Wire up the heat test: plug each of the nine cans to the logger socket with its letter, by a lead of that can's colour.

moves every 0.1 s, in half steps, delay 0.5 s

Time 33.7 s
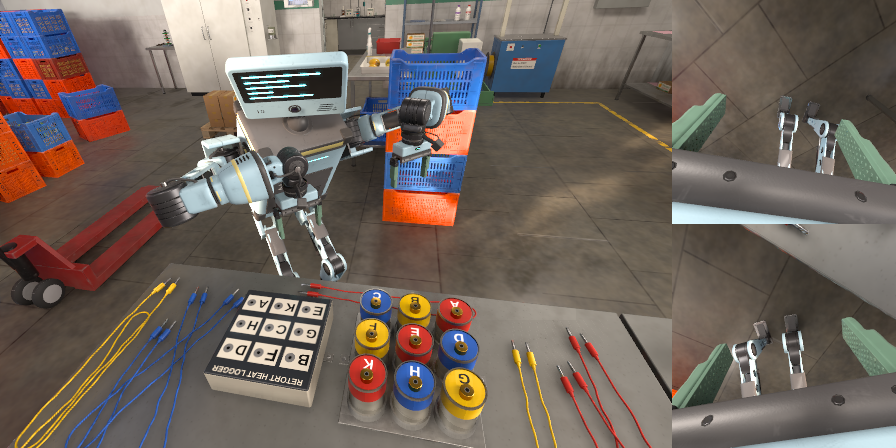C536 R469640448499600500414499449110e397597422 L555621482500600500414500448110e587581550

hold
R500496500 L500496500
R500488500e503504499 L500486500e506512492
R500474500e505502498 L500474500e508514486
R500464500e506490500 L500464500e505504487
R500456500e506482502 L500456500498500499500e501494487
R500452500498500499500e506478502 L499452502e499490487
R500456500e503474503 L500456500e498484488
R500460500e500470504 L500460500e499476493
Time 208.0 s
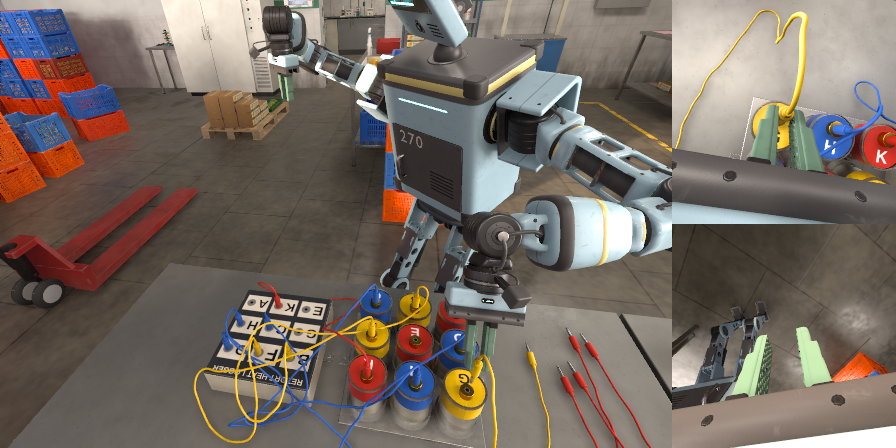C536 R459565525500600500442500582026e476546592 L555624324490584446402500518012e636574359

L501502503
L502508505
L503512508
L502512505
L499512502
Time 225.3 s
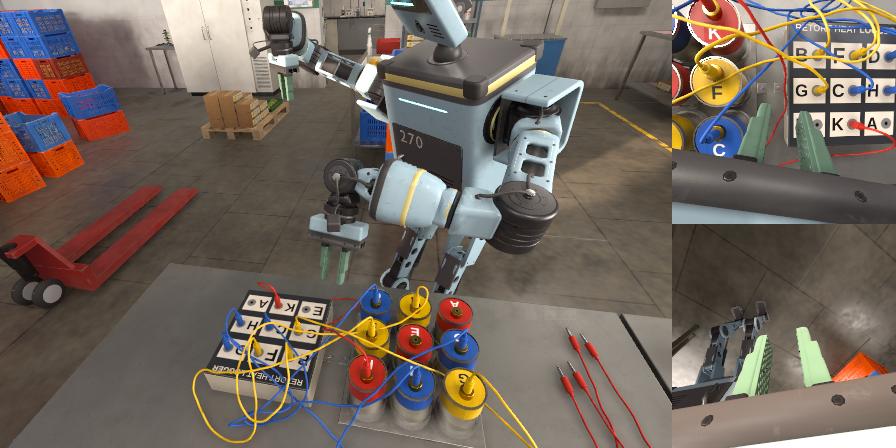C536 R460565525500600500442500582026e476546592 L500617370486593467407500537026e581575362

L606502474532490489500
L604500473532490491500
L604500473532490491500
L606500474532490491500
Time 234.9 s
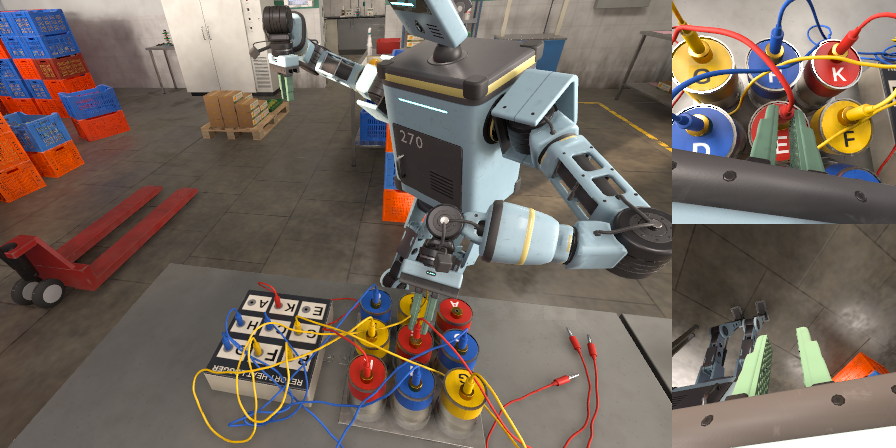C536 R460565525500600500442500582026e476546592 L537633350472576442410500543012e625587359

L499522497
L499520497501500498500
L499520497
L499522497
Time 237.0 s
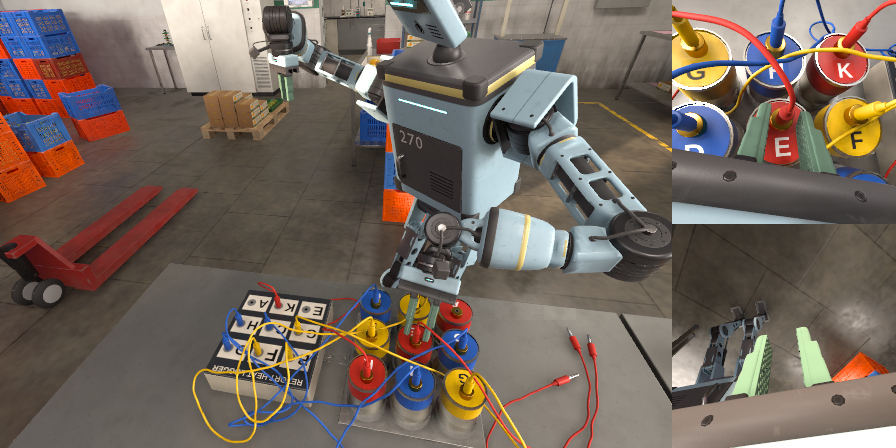C536 R459565525500600500443500582026e476546592 L536637350472576441410500543026e625589360

L560432518522496488500
L584458506539494479500
L601484500550490477500
L608504501555488477500
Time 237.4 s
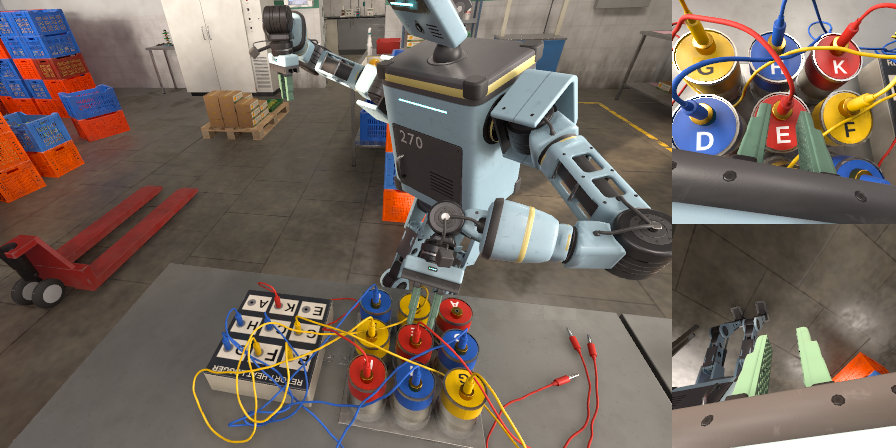C536 R460565525500600500443500582026e476546592 L539629355472576441410500543026e627586359

L611522502555490477500
L607530503554490479500
L600544504553490481500
L595554504551490482500
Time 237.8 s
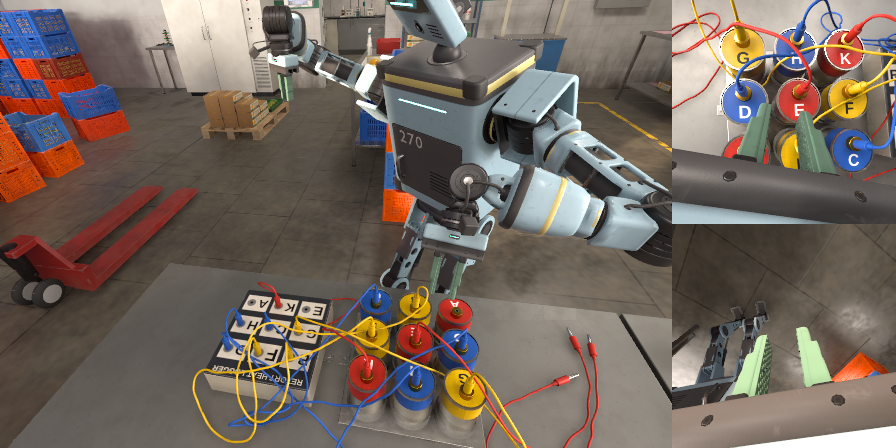C536 R459565525500600500442500582026e476546592 L553616359482589457408501540026e639575360

L592560503550490484500
L589560504547492485500
L589560504547492487500
L589560504548492487500
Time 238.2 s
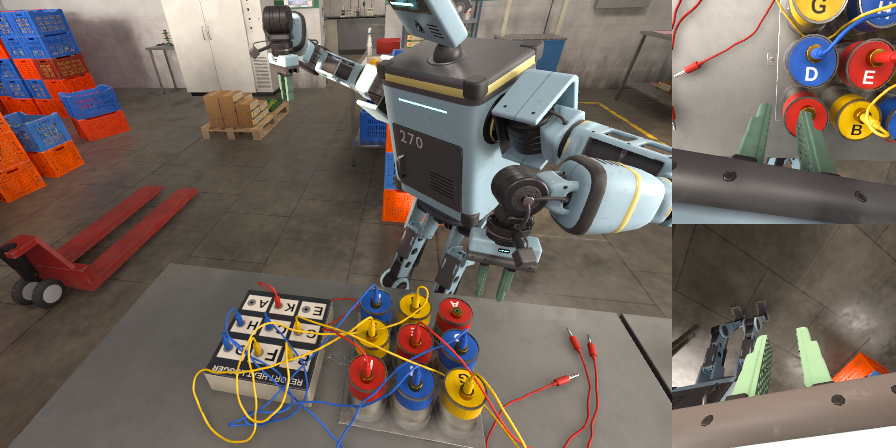C536 R460565525500600500442500582026e476546592 L577621359499600495405500532026e655564367

L588558501548492487500
L585558503546492488500
L584560502546492488500
L582560501545492490500
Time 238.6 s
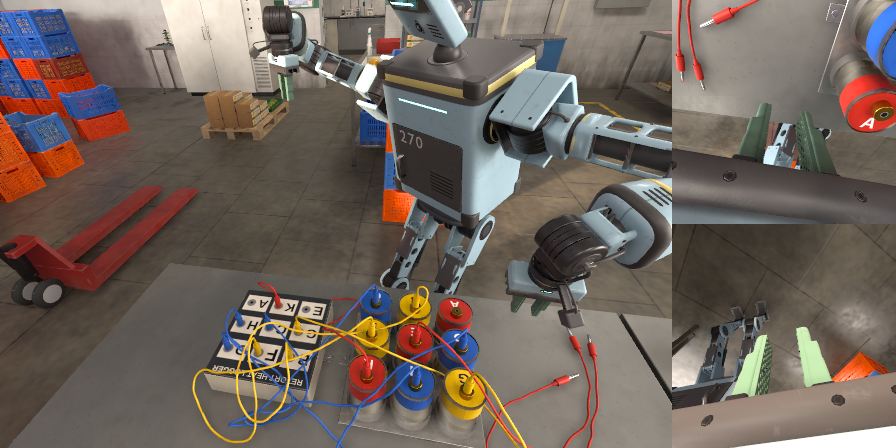C536 R460565525500600500442500582026e476546592 L597633360509595531404501526026e660560370

L578564500540492493500
L574564498531494493500
L562554497521496496500
L544540498512498498500e478536495
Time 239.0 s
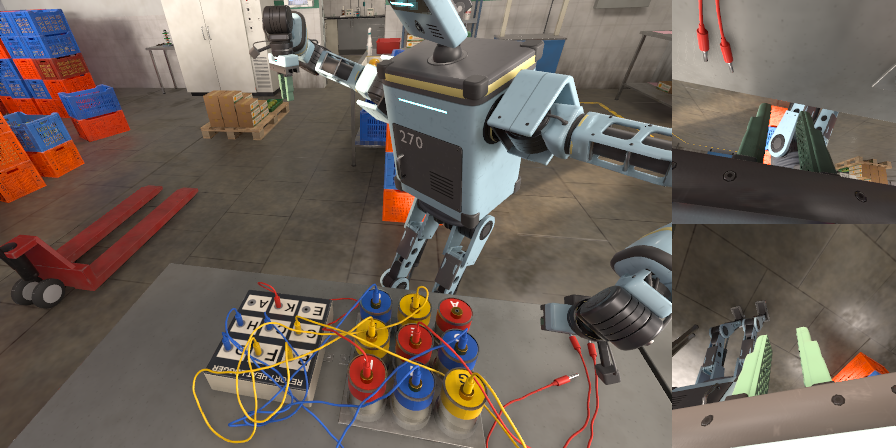C536 R459565525500600500442500582026e476546592 L616646361513577563402500520026e658565368

L522522498
L505506498
hold
hold
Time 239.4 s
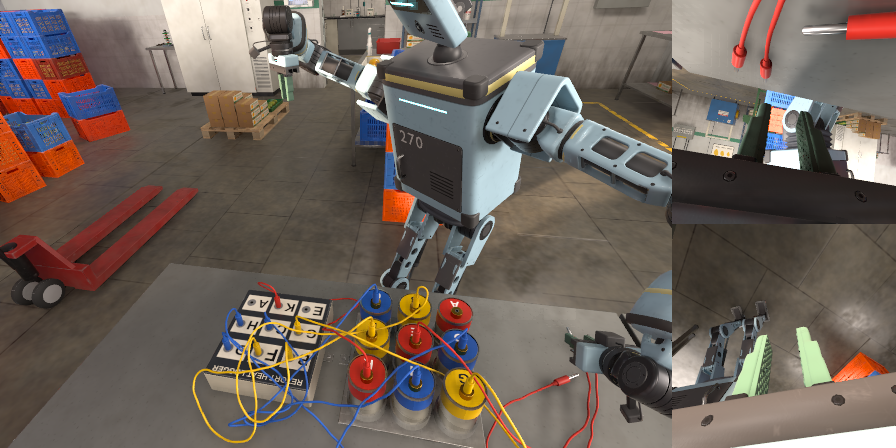C536 R460565525500600500442500582026e476546592 L632659361512556582401501515026e651578366

L499512517498502499496
L500524532497502501500
L503524536497502501500
L504518528
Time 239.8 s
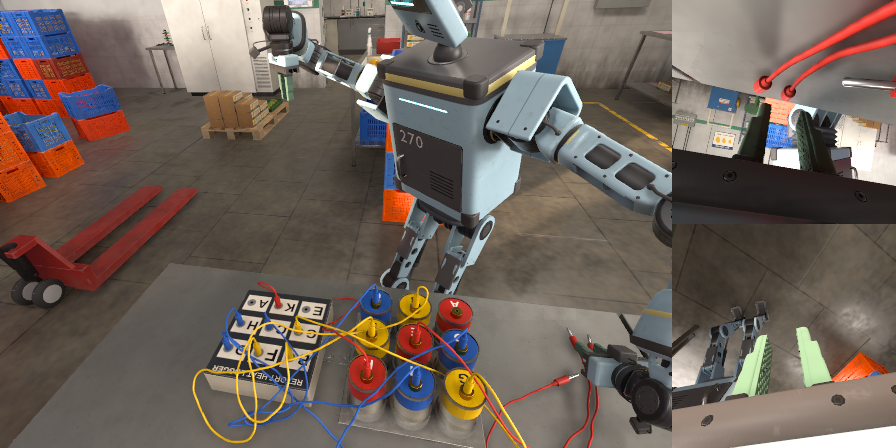C536 R459565525500600500443500582026e476546592 L636663361512553584401500514026e650580366

L504514517
L501512507
L500510500
L498510499
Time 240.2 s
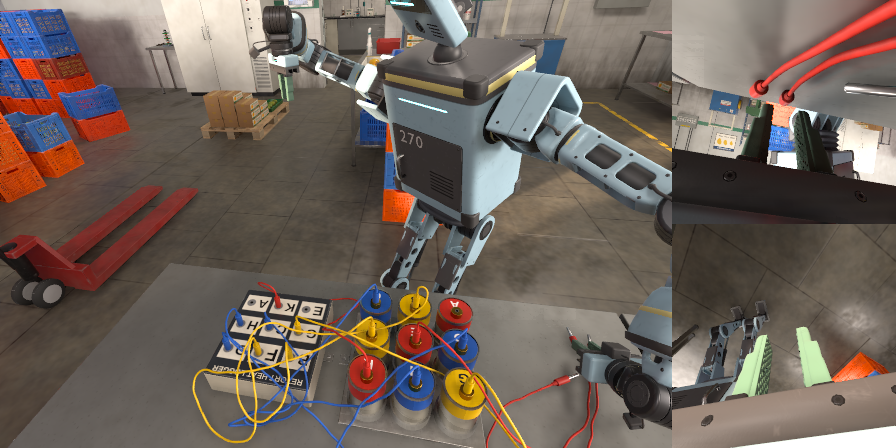C536 R459565525500600500442500582026e476546592 L636666365513554583401500515022e651580366

hold
hold
hold
L500504500500500500478
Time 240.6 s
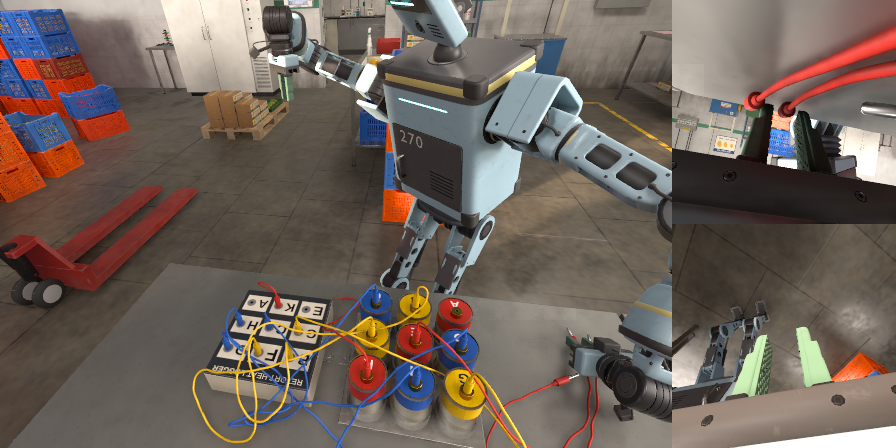C536 R460565525500600500442500582026e476546592 L637669368513554583401500516022e651580366

L497496501498502499500
L489472500490508503500
L477442497482516506500
L465424496474526506500
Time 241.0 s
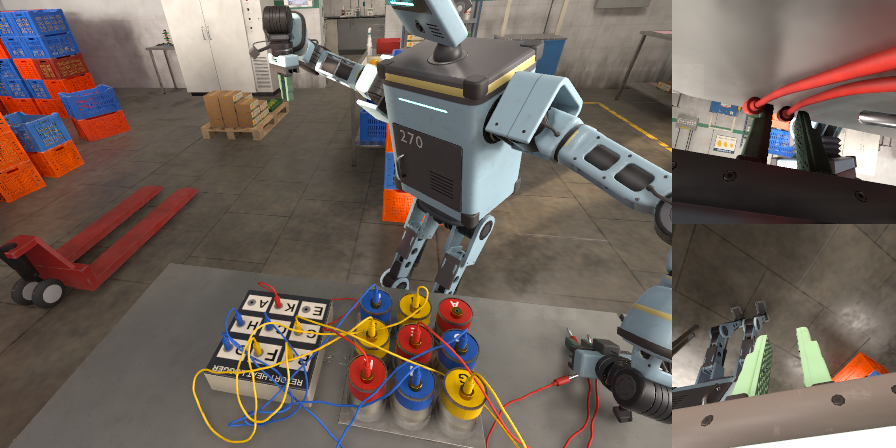C536 R459565525500600500442500582026e476546592 L637670368513554583401500515022e651581366

L451418497468536511500
L446418495463540515500
L441420495463540517500
L439426497466542521500
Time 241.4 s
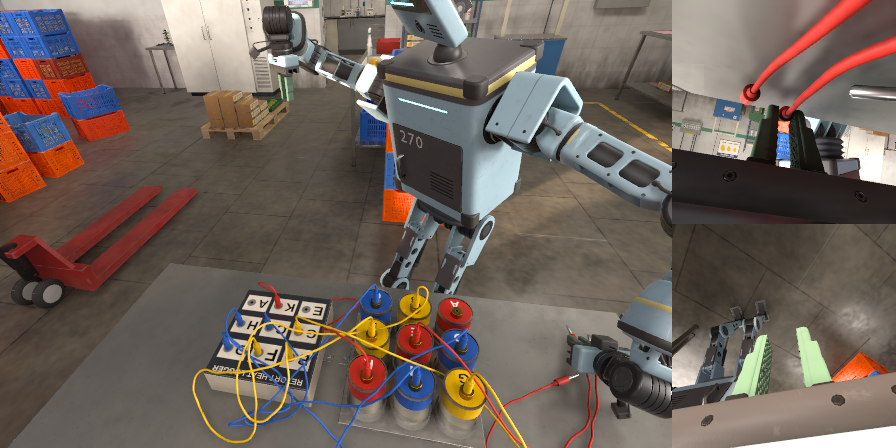C536 R460565525500600500442499582026e476546592 L635664368517560578402500522012e654574367

L437430496467542523500
L435442495470542526500
L433456494471542529500e511494509
L431464495472542532500
